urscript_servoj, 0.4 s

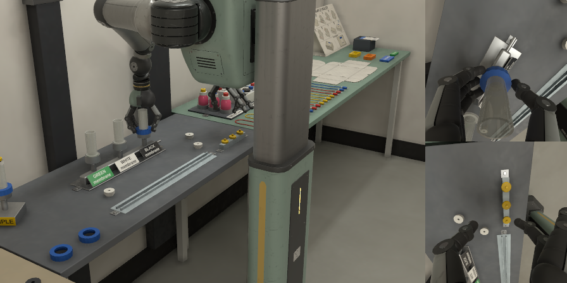R joints 98 82 -126 129 -68 -16 -46, 314 -384 139, -2 0 -100, -100 0 2, 66, tips 0 -43 145, 23 103 129, 0 41 146, -23 102 129. L joints 92 -17 -127 67 -55 14 -156, 499 -123 106, 1 0 -100, -90 -43 -1, 56, tips 0 36 145, 23 -28 146, 0 -37 147, -23 -29 146. Torso joints 796. Base. Camera -738 1305 806, 51 -77 -38, -84 -55 -1
servoj([1.7024, 1.4317, -2.1908, 2.2581, -1.1805, -0.2755, -0.8068]) # right
rq_move(122) # right
set_thumb([0.000, -0.043, 0.145]) # right
set_index([0.023, 0.103, 0.129]) # right
set_middle([0.000, 0.041, 0.146]) # right
set_ring([-0.023, 0.102, 0.129]) # right
servoj([1.5986, -0.3019, -2.2131, 1.1703, -0.9646, 0.2481, -2.7158]) # left
rq_move(142) # left
set_thumb([0.000, 0.036, 0.145]) # left
set_index([0.023, -0.028, 0.146]) # left
set_middle([0.000, -0.037, 0.147]) # left
set_ring([-0.023, -0.029, 0.146]) # left
set_torso([0.796])
set_base([0.000, 0.000, 0.0000])

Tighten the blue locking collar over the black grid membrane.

set_thumb([0.000, -0.042, 0.145]) # right
set_index([0.023, 0.103, 0.128]) # right
servoj([1.5852, -0.2968, -2.1914, 1.1581, -0.9909, 0.2355, -2.6296]) # left
rq_move(114) # left
set_thumb([0.000, 0.045, 0.144]) # left
set_index([0.023, -0.041, 0.146]) # left
set_middle([0.000, -0.043, 0.147]) # left
set_ring([-0.023, -0.040, 0.146]) # left
set_base([0.000, 0.000, -0.0001])
